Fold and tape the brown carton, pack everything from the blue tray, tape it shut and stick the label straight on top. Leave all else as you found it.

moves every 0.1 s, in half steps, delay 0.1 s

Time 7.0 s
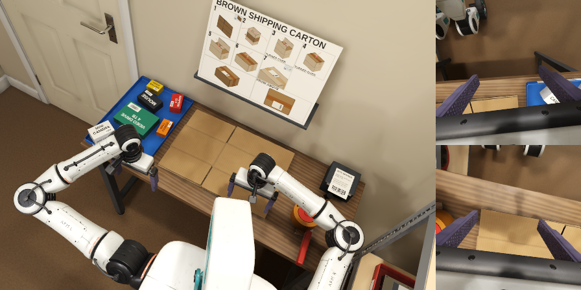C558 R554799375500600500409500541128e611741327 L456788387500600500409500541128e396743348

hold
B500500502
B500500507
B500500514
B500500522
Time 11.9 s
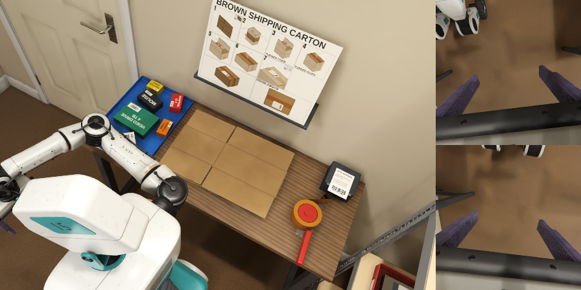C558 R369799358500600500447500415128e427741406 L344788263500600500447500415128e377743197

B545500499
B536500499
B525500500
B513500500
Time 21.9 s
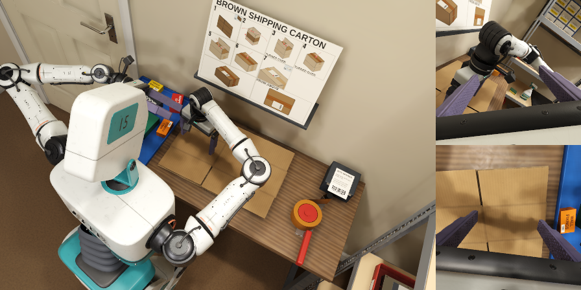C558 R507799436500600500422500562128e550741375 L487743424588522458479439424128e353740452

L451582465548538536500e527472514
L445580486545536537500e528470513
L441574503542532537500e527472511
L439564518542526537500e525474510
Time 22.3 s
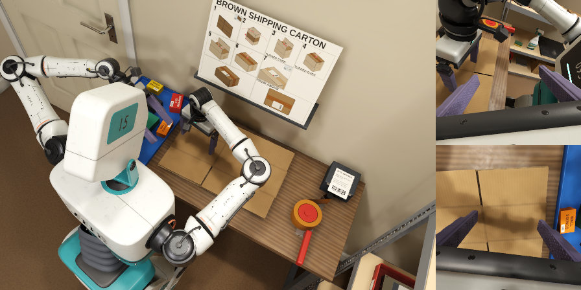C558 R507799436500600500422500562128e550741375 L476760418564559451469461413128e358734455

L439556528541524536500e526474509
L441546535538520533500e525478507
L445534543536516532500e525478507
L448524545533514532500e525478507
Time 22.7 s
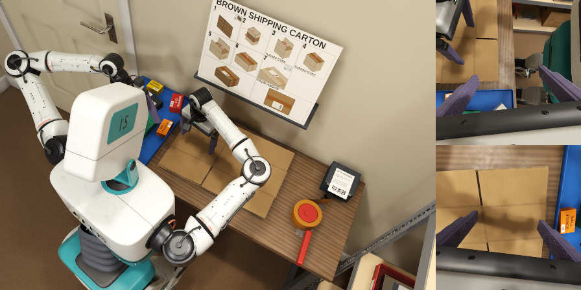C558 R507799436500600500422500562128e550741375 L463772425538585464462479410128e363729456

L451516545530512530500e523480506
L455510543527510527500e520480504
L459504541525508523500e517484504
L464500538522506520500e516488503
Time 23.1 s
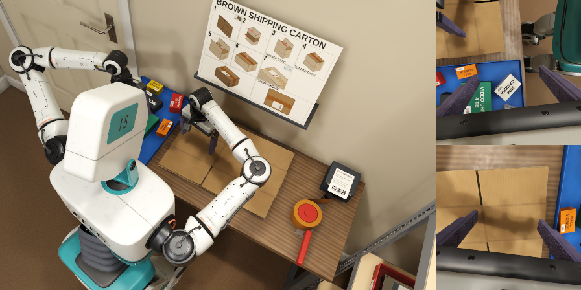C558 R507799436500600500422500562128e550741375 L452775435516597483457491410128e368725457

L471496533517504517500e514490501
L476494529516502515500e513490503
L480494522513502513500
L485496516510502510500
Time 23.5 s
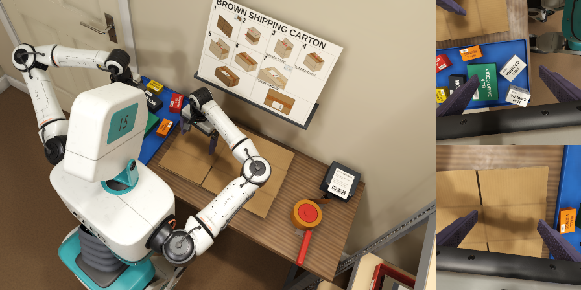C558 R507799436500600500422500562128e550741375 L446774443504600496455498411128e371723458

L490496512506502505500
L495498506503500503500
L499500502502500501500
hold
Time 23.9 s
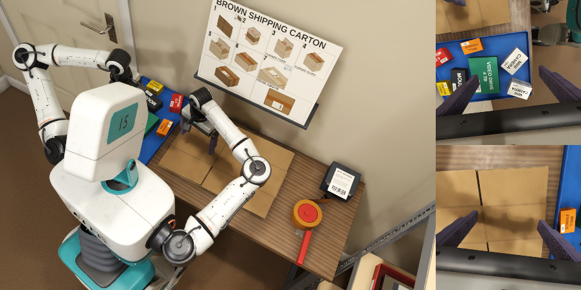C558 R507799436500600500422500562128e550741375 L444773445500600500454500411128e371722458

hold
R507500495501504498460 L504504501500500500460
R542502477508522499460 L529520503503500500460
R584504457517542498460 L556540504506498499460
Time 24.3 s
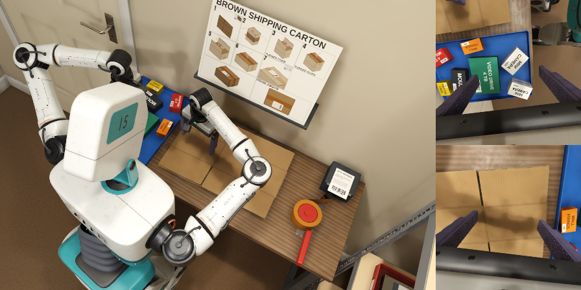C558 R509799435501600501424500565128e551741374 L445774445500600500454500411126e372722458

R604504445518550500500 L570548503506498499460
R605502444514550501460 L570548506506498499466
R605498446512548502477 L567548506
R608496449510548503500 L569548504
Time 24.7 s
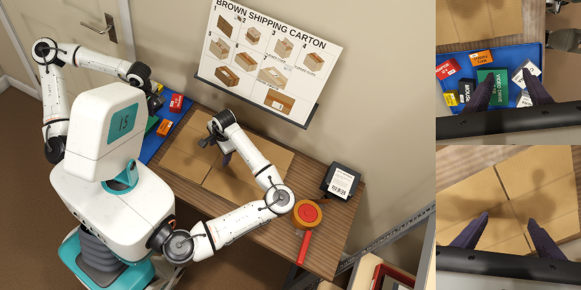C558 R531800423504599514453489587080e567743353 L460785446499600504455504411060e385719462

R610498450506550505500 L567548506501500498500
R612498451505550507500 L565550512
R612502457502550507500 L564550516
R613506463498550509500 L563550520498502499500e557516505
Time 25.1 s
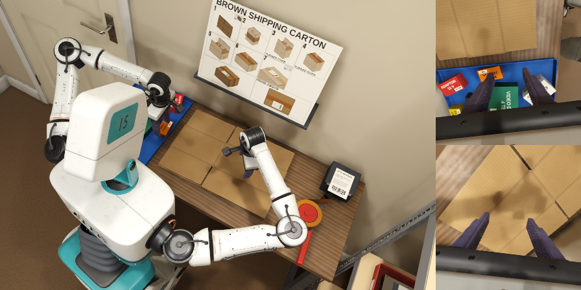C558 R556799412505598518489482598080e574746331 L475796448499600505456504410060e401720465

R611518474492550509500e502502476 L560550528497502497500e553520504
R605530488487552510500 L558548534494500498500
R591546509481552510500 L557548538494500498500
R572560522477546510500 L552544537496502499500
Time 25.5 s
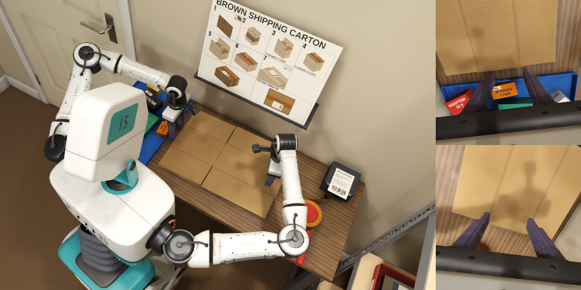C558 R580804407502600509530490595080e575747325 L488806454499600501455501411060e414725466

R539542519483528505500 L531526522
R511514509 L509508508
hold
hold
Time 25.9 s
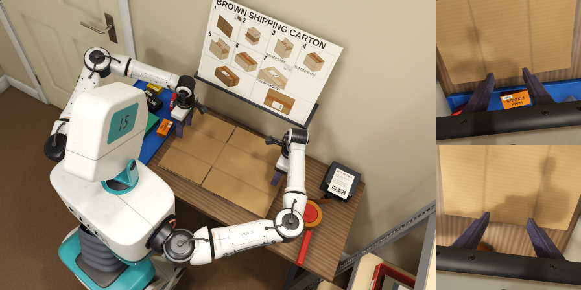C558 R587811410499600500546501589080e573749336 L494811458499600500454499411060e421730466

hold
hold
R500522500 L500522500
R500546500 L500546500
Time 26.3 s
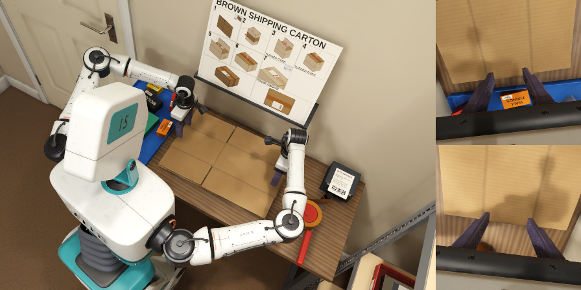C558 R587811410500600500546500589080e573749336 L494812458500600500454500411060e420730466

R500554500 L500554500
R499548502 L500548500
R499540502 L500540500
R500532497 L500532497
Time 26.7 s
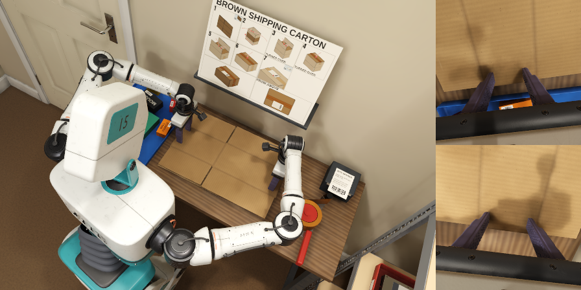C558 R587823410500600500546500589080e573754336 L493823458499600500454500411060e422735467

R497518485 L496516486
R494518469 L493512471e501494498
R492518460 L492510462
R491518457 L492510460
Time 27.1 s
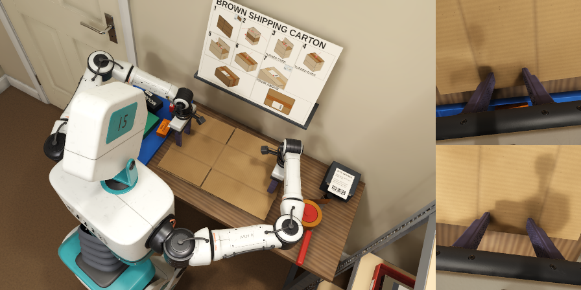C558 R586824407500600500546500589079e574755334 L493825455500600500454500411059e422736467

R491518457 L492510460
R491518457 L492510460
R491518457 L492508460
R491518457 L492508460
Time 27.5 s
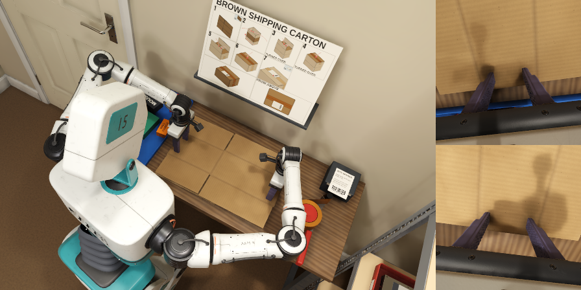C558 R584824399500600500546500589079e575755326 L491825447500600500454500411059e422734467

R493518458 L490510461
R493514461 L492506462
R494494472 L493486474
R503470484498500499500 L494462492500502500500
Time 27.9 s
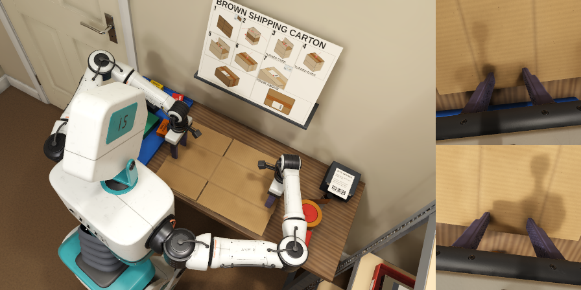C558 R582824392500600500546500589080e575755318 L489824439500600500454500411060e423733466

R523452488498500493500 L483450515503510493500
R540454479496500489500 L466454529506518487500
R551460475494500488500 L459458534507522482500e408482505
R549464475493500489500 L462462531505520484500
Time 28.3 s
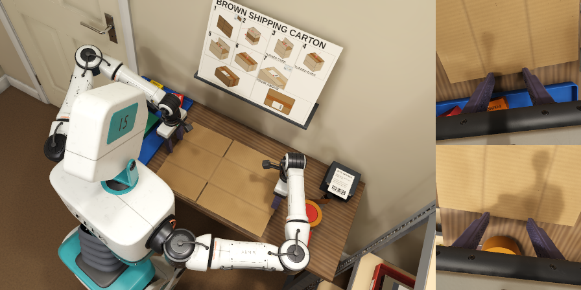C558 R589815388505600498546500589080e575752315 L484815443508600503446506416060e414729467

R530478486 L476476519505512491500
R511492496 L492492506501504498500
hold
hold
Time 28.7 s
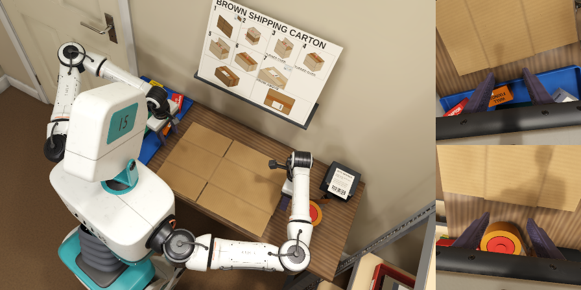C558 R594811385509600495546500589080e575750314 L480810447514599504440512421060e401728468

R499532502 L503532505
R499562502498502499500e500512500 L506562512500502500500
R500568503 L504566511
R500552503 L502554501
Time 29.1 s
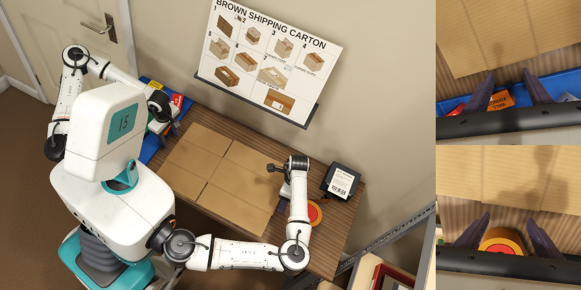C558 R594819385509599494546501589080e575752315 L481819448514599504440511421060e402731469

R496538502 L504538495
R492524504 L508524496
R491512505 L511512496
R491504505 L511504493
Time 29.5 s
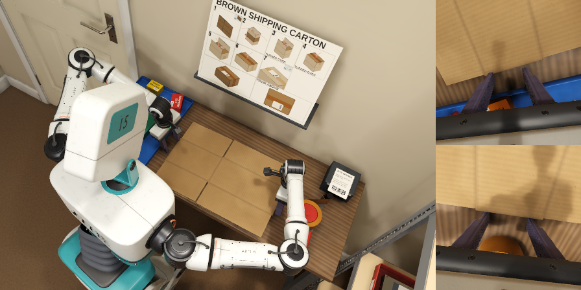C558 R593827386509599494546501589080e575754316 L482826448513599504440511421060e405735470

R487500507 L518504491
R484496507502500501500 L520504491
R484492510 L518504491
R483488512 L519504492
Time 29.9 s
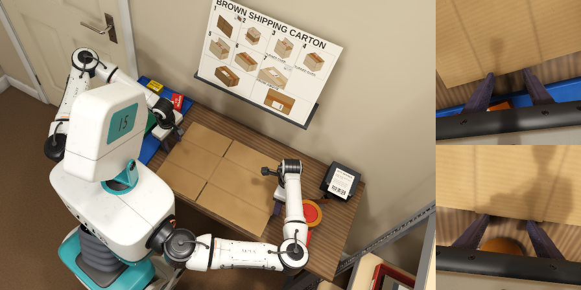C558 R592826386510599494547500588080e575754316 L483826447511599504439510422061e408735469

R481482513 L519504492
R481478513
R481472513 L516504493
R481468513
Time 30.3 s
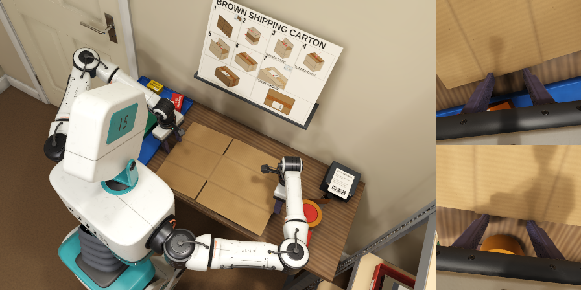C558 R591822386511599494547500588080e575753316 L483826447511599505438510422061e409735469

R483466512 L512504494
R483466512503500505500 L509504495
R485478509
R488492508
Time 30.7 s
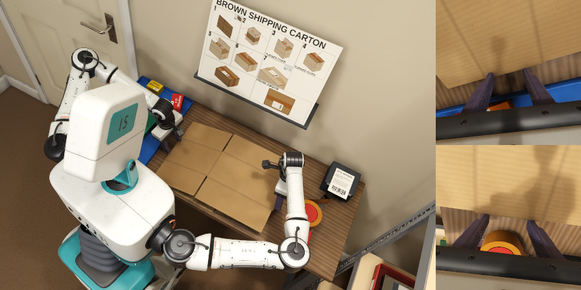C558 R590815387510599494547500588080e575751316 L483826447512599505439512422061e408735469

hold
hold
R481472510505500507500 L506504502485512490500
R471444510505502509500 L505502507473524483500
R463430511505502507500 L510500500463516475500
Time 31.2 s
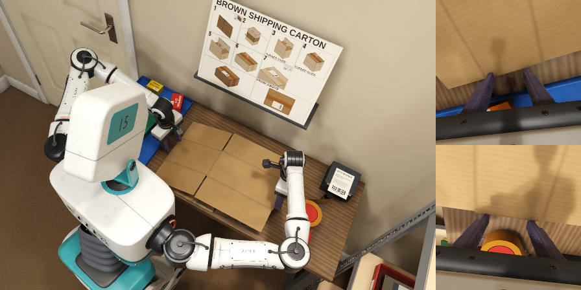C558 R590813387509599495547500588080e575750316 L483825447514599501436510424060e405736470

R458432507502504504500 L522496489459498472500e438538501
R452432502502506504500e497472503 L538484479460486470500e454534499
R446434500502508504500e497470500 L552472470466482469500
R444440496502510504500 L552464470476486475500
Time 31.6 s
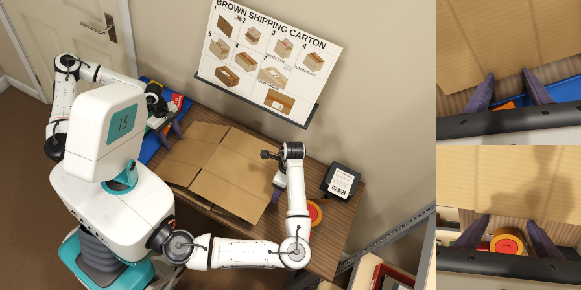C558 R583798387507600496551500586080e575745316 L486823447533591476437502422060e391744470

R441444496503510505500e496472499 L546456475484494482500
R439450502505510507500e493462502 L538456482489504486500
R437456511504512508500 L529462490490510484500
R435468517504510508500 L521474496487510481500
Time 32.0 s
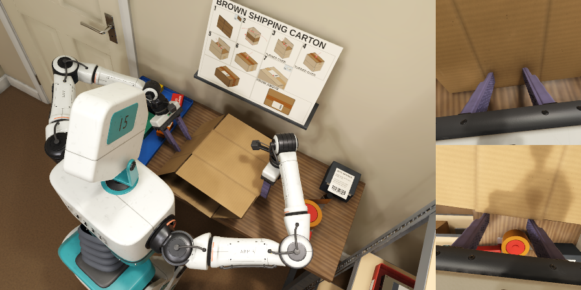C558 R571785386505600497558499582080e574738316 L495815443547582466442500418060e389747470

R434478524505510507500 L513486503484510479500
R432486533505508509500 L507496503482510478500
R434496539507506511500 L502502507482508478500
R436506544507506511500 L497506510484506479500
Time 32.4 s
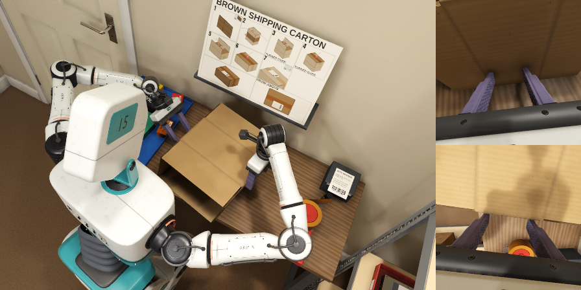C558 R557780391500600500564500577080e573735321 L497811444555570454436500423060e386753470

R437514546508504512500 L493508512485504480500
R436524551513502513500 L487510516487502481500
R437532552513500513500e499510527 L485512516487500484500
R445538548508500509500e498510532 L484514513489500488500
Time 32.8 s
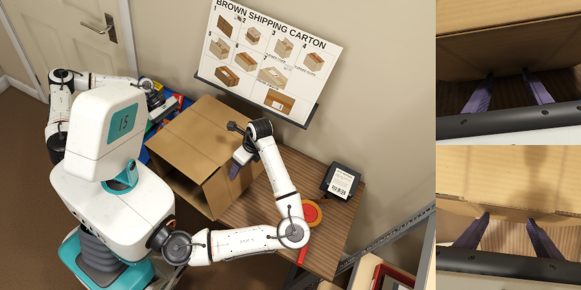C558 R544783401492599507566500575080e573736328 L495814447562556445434500425060e381762468

R453540542505500507500e498512532 L486516511492500491500
R466534529 L490512510495500493500
R482522516 L493508505
R495508503 L496504505498500499500
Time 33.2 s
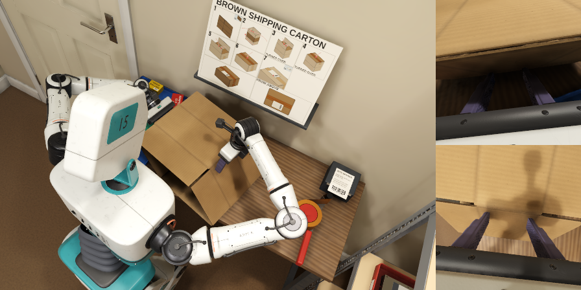C558 R533790410487599511566500575080e572738335 L492817449566548442434500425060e378766467

R508494494 L496502502
R526474477 L496498499498500499500
R543460463 L497492495497500497500
R558458451502500501500 L500484490497500495500
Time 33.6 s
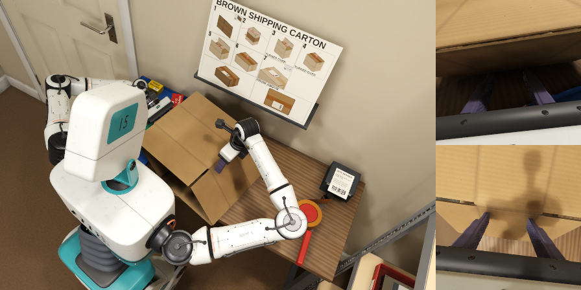C558 R535789409487599511566500575080e572738333 L492817450566546441434500425060e378767466

R565462445502500504500 L506476487495500493500
R568472442505500507500 L512468479492500491500
R564484444506500508500 L516466477490500490500
R540494463503500505500 L513476484494500492500
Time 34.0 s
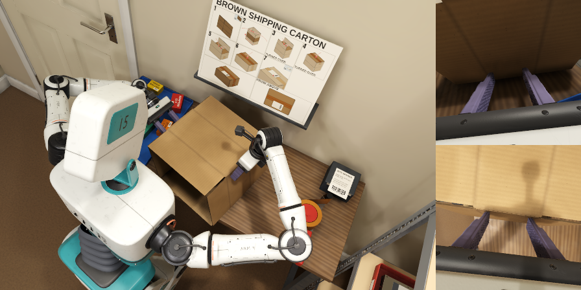C558 R549781397484598514566500575080e574739317 L493812447568540439434500425060e377767466

R514498489
hold
hold
hold
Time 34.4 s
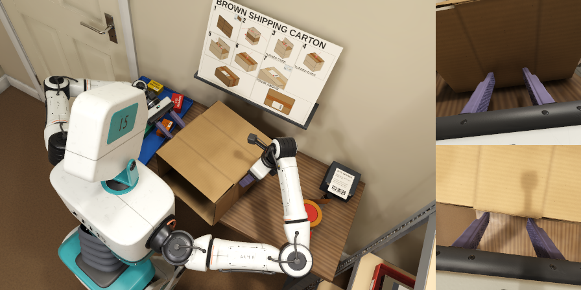C558 R554780392482597516566500575080e574741311 L494809445570536438434500425060e377768466

R501514496516500518500 L506486492495500493520
R503526490532500539500 L510472485489500488500
R504534488544500551500 L511468483487500487500
R501532496547500553500 L512472489489500486500e501508498
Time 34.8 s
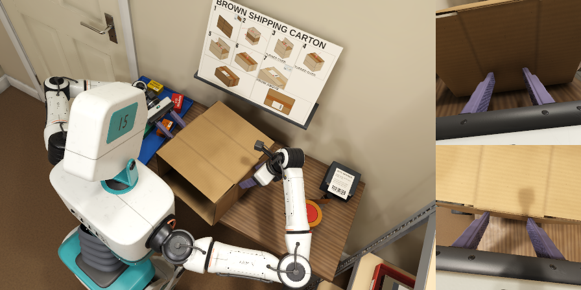C558 R554783391468591527566501575080e573746302 L495806443571530437434500425061e377769465

R497532500547500556500 L509478492489500486500
R499530502547500556500 L508482494487500487500
R500528503547500553500 L508486494487500487500
R497526503545500549500 L508490494489500486500
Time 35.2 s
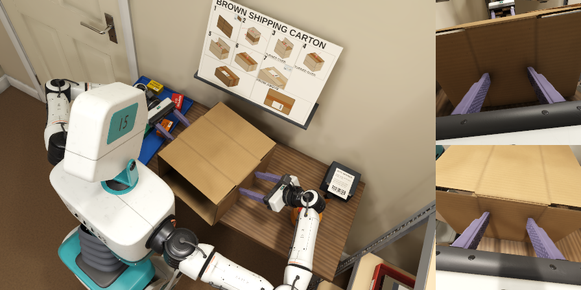C558 R554790390437555554566501575080e567755285 L497801441574517435434500425080e377772465

R497524503540502546500 L508494494489500486500
R496518505536502542500e511526527 L507496495487500487500
R496512505527500530500e512520530 L507500495490500490500
R496504505517500517500e505520517 L507500495
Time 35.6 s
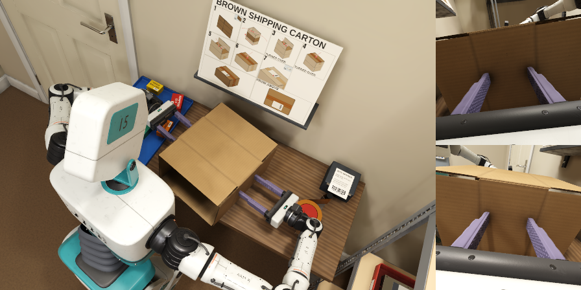C558 R554795391425511566566501575080e567761287 L499799439575503434434500425080e379777464

R493502505506500508500 L505500494
R489498507 L506496492498500499500
R491484508496500502500 L508484491495500503500
R494466508491500508500 L508466491489500507500
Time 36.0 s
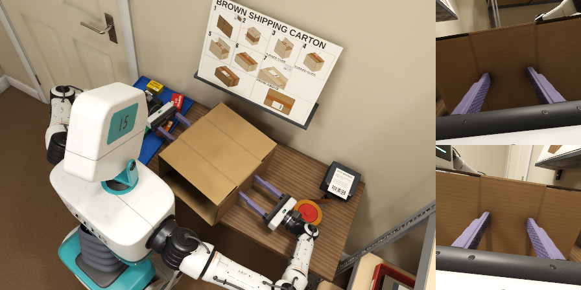C558 R553796392425500566566500575080e568763289 L500799439575500434434500425080e379779464

R492450509482498516500 L506450492480500515500
R492438509474500523500 L506438492473500524500
R492436509467500528500 L506436492466500529500
R494438511464500532500 L506438492462500531500e500460510
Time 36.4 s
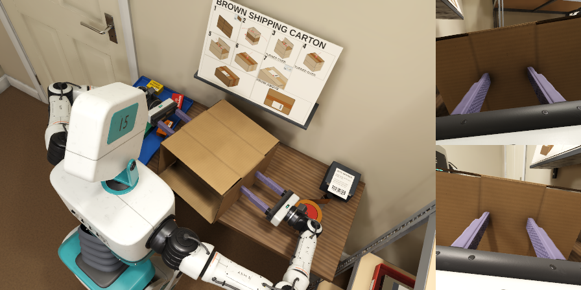C558 R554787392425500566565518574080e568761287 L500789439575500434435482426080e378774465

R493446512461500532500 L505446494461500532500
R494454511461500532500 L505452491461500532500
R494462511462500534500 L505462491462500534500
R494472511462500534500 L506470492461500535500
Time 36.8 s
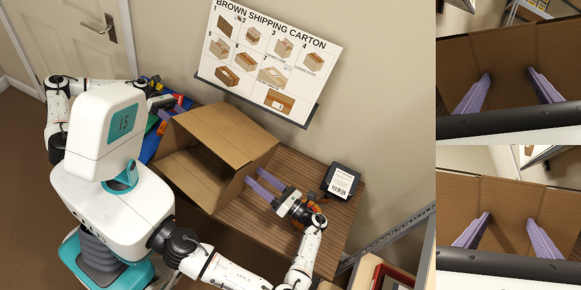C558 R554775393425501566556553563080e567758286 L500778439575500434444447436080e377766466

R492482509461500535500 L506480492459500534500
R491490508461500532500 L505488491461500532500
R491500508461500532500 L505496491461502532500
R491508508461500532500 L505504491462502534500
